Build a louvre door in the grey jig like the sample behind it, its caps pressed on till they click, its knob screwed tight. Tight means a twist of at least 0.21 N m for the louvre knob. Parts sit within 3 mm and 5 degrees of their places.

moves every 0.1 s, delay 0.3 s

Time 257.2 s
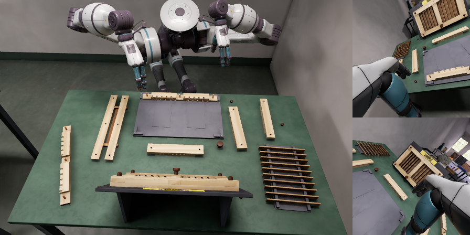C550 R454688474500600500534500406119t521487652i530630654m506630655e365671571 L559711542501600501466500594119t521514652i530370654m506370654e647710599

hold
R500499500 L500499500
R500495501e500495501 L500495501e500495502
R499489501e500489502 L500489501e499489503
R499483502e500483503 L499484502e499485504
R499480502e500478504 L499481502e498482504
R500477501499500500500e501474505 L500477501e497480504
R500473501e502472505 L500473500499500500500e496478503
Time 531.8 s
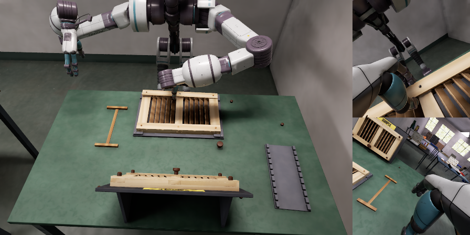C550 R375694504500600500496500400119t521486652i530630654m506630655e327712603 L497750510503600506496506400035t521469653i534414655m509414654e595667492

L499499497506500499500
hold
hold
L500500499
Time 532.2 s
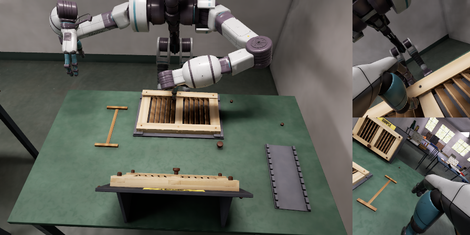C550 R375694504500600500496500400119t521486652i530630654m506630655e327711603 L497749509503600509496509400035t521469653i534414655m509414654e595669492

L500501499501501499500
hold
L500501500
hold
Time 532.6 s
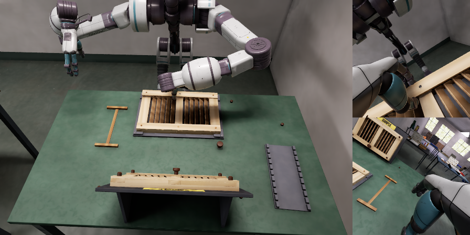C550 R375694504500600500496500400119t521486652i530630654m506630655e327711603 L497749509504599512496512401035t521469653i534414655m509414654e594670492

L500501501499500500500
L500501502498500500500
L500501502496500500500
L500501501494500500500
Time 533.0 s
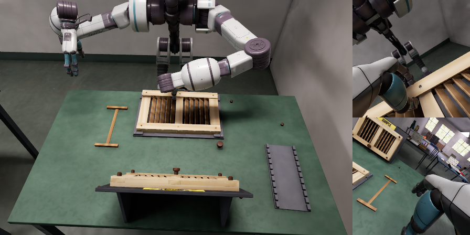C550 R375694504500600500496500400119t521486652i530630654m506630655e327711603 L497750509504599513495513401035t521469653i534414655m509414654e594670492

L500500500495500500500
hold
hold
hold
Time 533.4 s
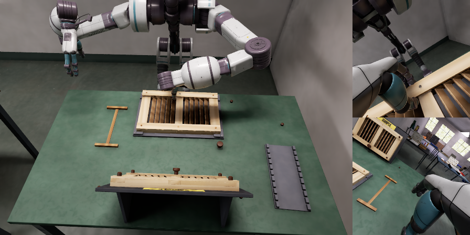C550 R375694504500600500496500400119t521486652i530630654m506630655e327712603 L497750510504600508495508400035t521469653i534414655m509414654e594669492

L500500500499500499500
L500500500497500498500
L500502500
L500504499e496497499
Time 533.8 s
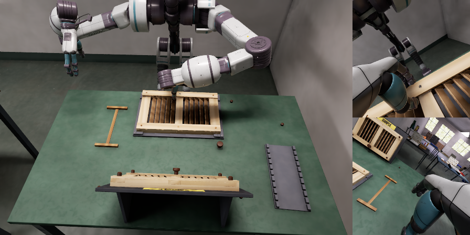C550 R375694504500600500496500400119t521486652i530630654m506630655e327712603 L497750510505600506496506400035t521469653i534414655m509414654e594668492

L500504499
hold
hold
hold
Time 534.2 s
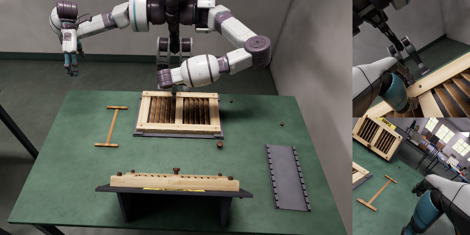C550 R375694504500600500496500400119t521486652i530630654m506630655e327711603 L497751510506600503496503400035t521469653i534414655m509414654e593667492

Lt500489498i499507498m500506498
Lt500497500i500502500m500501500
Lt500501500i500499500m500499500
hold
Lt500501500i500499500m500499500
Lt500501500
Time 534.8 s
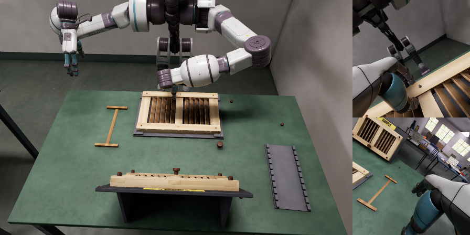C550 R375694504500600500496500400119t521486652i530630654m506630655e327712603 L497751510506600503496503400036t521470653i534414655m509413654e593667492

Lt500503500i500497500m500497500
hold
hold
Lm500501500
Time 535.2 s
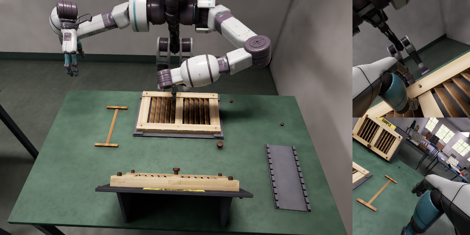C550 R375694504500600500496500400119t521486652i530630654m506630655e327711603 L497751509506600503496503400040t521471654i534411655m509411655e593667491

L500499500i500501500
L500494500i500501499
L500487500i500502499
L500479500
L500475501e501486502
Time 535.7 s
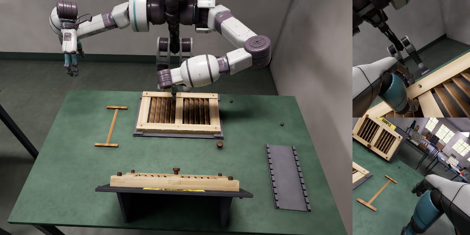C550 R375694504500600500496500400119t521486652i530630654m506630655e327711603 L497751509506600503496503400044t521473653i534409655m509410655e593667491

L500474501e503482503
L500477500
L500485499
L501498500500500500500
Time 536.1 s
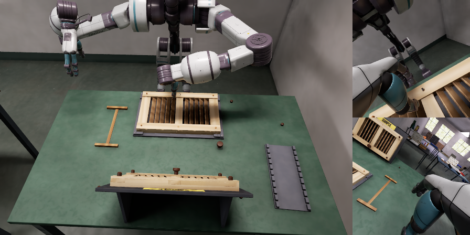C550 R375694504500600500496500400119t521486652i530630654m506630655e327712603 L497744509506600503496503400043t521473653i534411654m509410655e594663492

L500501500
hold
hold
hold
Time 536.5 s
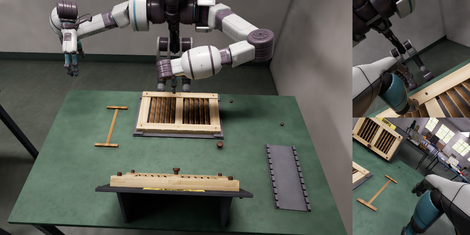C550 R375694504500600500496500400119t521486652i530630654m506630655e327712603 L497737509506600503496503400043t521473653i534411654m509410655e595659493

Li500499500
Lt500506501i498492502m500507496
Lt500519502i495478503m498526479
Lt500531500i492468500m499531459
Lt501533498i493473498m500525450
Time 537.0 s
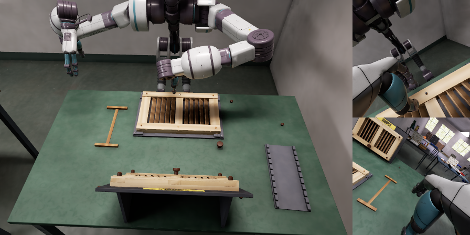C550 R375694504500600500496500400119t521486652i530630654m506630655e327711603 L497738510506600502496503400043t521474653i534410655m509411655e595659493

Lt501523496i493481495m502511464
Li495491497m501504482
Lm500502492
Lm500500495
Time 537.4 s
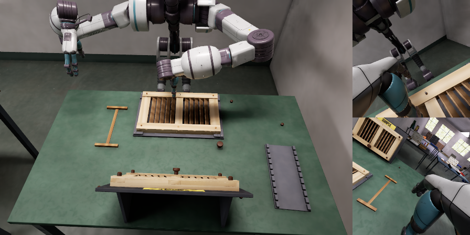C550 R375694504500600500496500400119t521486652i530630654m506630655e327711603 L497738509506600502496503400076t522506654i526377655m508444607e595659493

hold
hold
hold
L507500497t500490502i500503501
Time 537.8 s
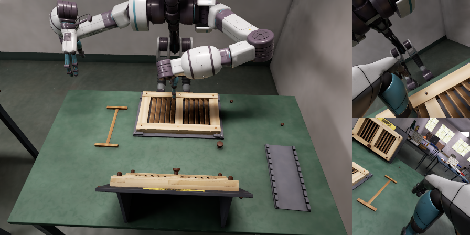C550 R375694504500600500496500400119t521486652i530630654m506630655e327711603 L497738509506600502496503400085t522513651i522370653m508446594e595659493

L515500494t500486502i500506502
L526500491t500484502i500509502e523499510
L534500488500498500500t499487500i499511501e532499516
L546499484500496500500t499488500i499511500e542499522
L556498480500494500500t500490498i500510500e550501530
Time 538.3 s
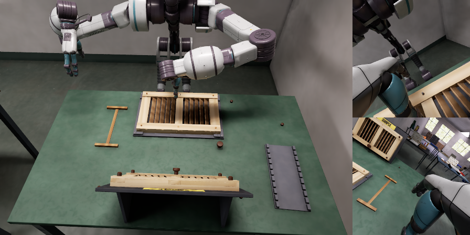C550 R375694504500600500496500400119t521486652i530630654m506630655e327712603 L501738508506600502495503400073t522503653i522374654m509446593e597660494

L562501479500492500500t501490492i500510500e553504534
L563501478500491500500t502488484i500510497e552504538
L563500478500490500500t502490482i500510493e546503538
L563500478500489499500t502494487i502509487e542505538
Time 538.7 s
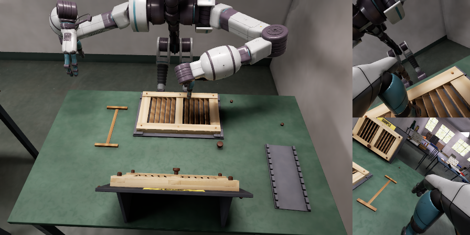C550 R375694504500600500496500400119t521486652i530630654m506630655e327712603 L520737502505600503502503400051t522488652i521389655m509446593e613660503

L562500478500488499500t501494494i503509484e537505537
L563501478500487500500t500494498i503509487e534506537
L563500478500487500500i502509493e531506537
L563500478500487500500t500494500i502509498e527504535
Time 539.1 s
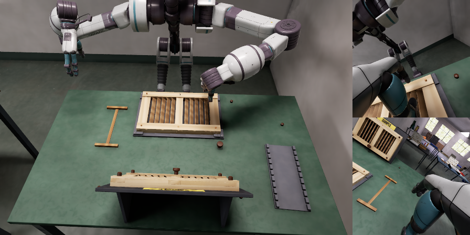C550 R375694504500600500496500400119t521486652i530630654m506630655e327712603 L546737493503600504516503401032t524476634i522403645m509446593e633662519

L563500478500487500500t500503502i500501499e522506530
L562499477500487500500t501499500i501506499m500500497e519505528
L563501478500487499500t500500499i500502500m500500499e515505524
L563501478499487499500t500496499i500504501e513504520
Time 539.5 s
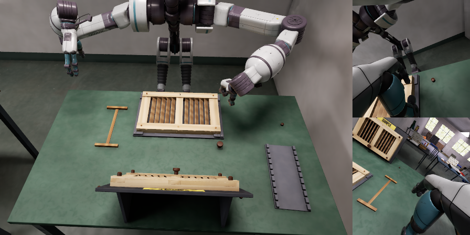C550 R375694504500600500496500400119t521486652i530630654m506630655e327712603 L571738485501600505534504406019t524469633i526414635m509446593e646664535

L563501478499487499500i500499501m500500501e510504517
L562500477499487500500t500496499i501504499m500500499e507503513
L562500478500488500500t500501500i500501500m500500501e504502507
L562500477500489500500t499500500e501501503
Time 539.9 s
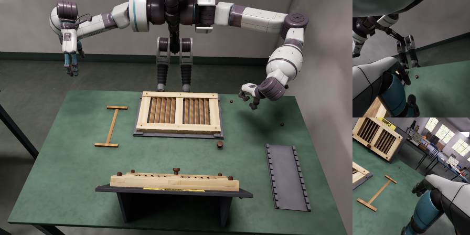C550 R375694504500600500496500400119t521486652i530630654m506630655e327712603 L596738477499600505551505414017t524469633i526417635m509446592e652667545

L562500477499490499500t500497499i500503499m500500499e498501498
L560502478499490499500t500500501i500499500m500500501e497501495
L552509481499492499500t500499500
L541518485499494499500m500500501
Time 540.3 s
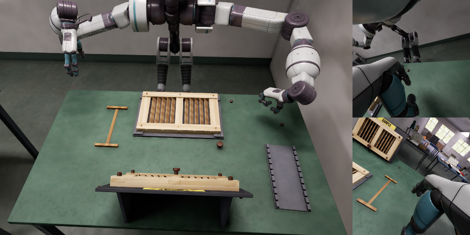C550 R375694504500600500496500400119t521486652i530630654m506630655e327712603 L622738468497600505564506424015t524468633i526418635m509446593e654668549

L525526490499496498500
L511529494499497498500
L503529498500498499500
L500526499e497505495
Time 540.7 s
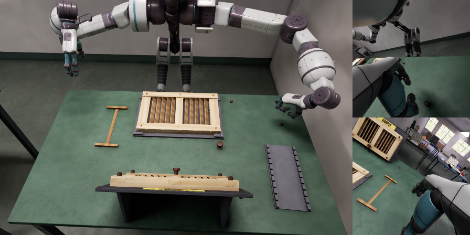C550 R375694504500600500496500400119t521486652i530630654m506630655e327712603 L641742462496600504572506431014t524466633i526418635m509446593e653669546

L500516500
L499506499499500499500
hold
hold
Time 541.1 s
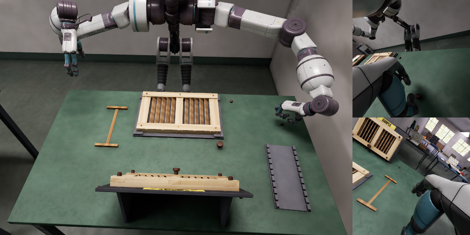C550 R375694504500600500496500400119t521486652i530630654m506630655e327711603 L643753461496600504574506433014t524466633i526418635m509446593e651673543

hold
L500510500
L500519499
L501524499
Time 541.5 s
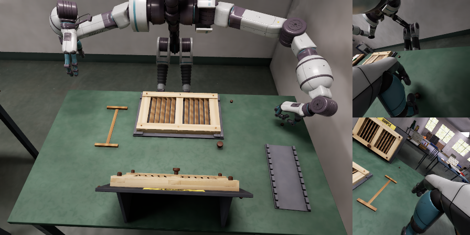C550 R375694504500600500496500400119t521486652i530630654m506630655e327711603 L643754461497600503574504433014t524466633i526418635m509446593e651673543

L501521499
L500513501
hold
L500500500
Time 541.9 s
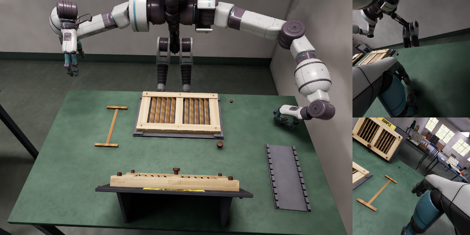C550 R375694504500600500496500400119t521486652i530630654m506630655e327712603 L643761461497600504574505433014t524466633i526418635m509446593e650675542

hold
hold
L500500500
hold
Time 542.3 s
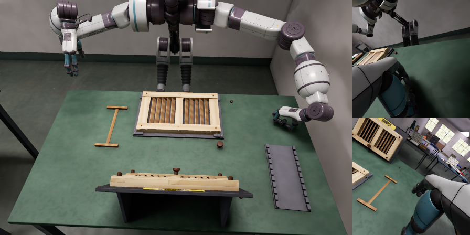C550 R375694504500600500496500400119t521486652i530630654m506630655e327711603 L643763461497600503574504433014t524466633i526418635m509446593e650677541

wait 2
L501501501
L501503500
L500504500
L499505500
L500505500
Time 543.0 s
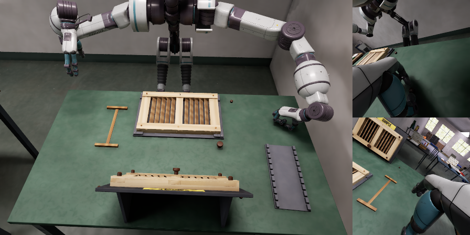C550 R375694504500600500496500400119t521486652i530630654m506630655e327711603 L643763461497600503574504433014t524466633i526418635m509446593e650677541

L500505500
L500500500t500500501
hold
hold
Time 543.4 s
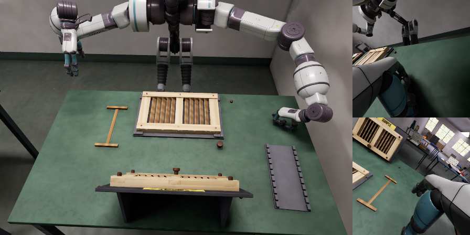C550 R375694504500600500496500400119t521486652i530630654m506630655e327711603 L643765461497600503574504433014t524466633i526418635m509446593e650677541

hold
Lt500501501
hold
hold
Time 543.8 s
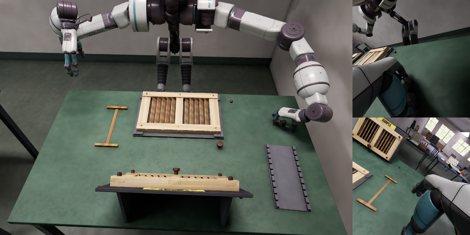C550 R375694504500600500496500400119t521486652i530630654m506630655e327712603 L643765461497600503574504433014t524465633i526418635m509446593e650678541

hold
L500500500
hold
Lt500501500
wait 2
Lt500497500i500503500
Lt500495500i500505500
hold
Li501505500
Li501505500
Lt500499500i501505500
Lt500498500i500505500
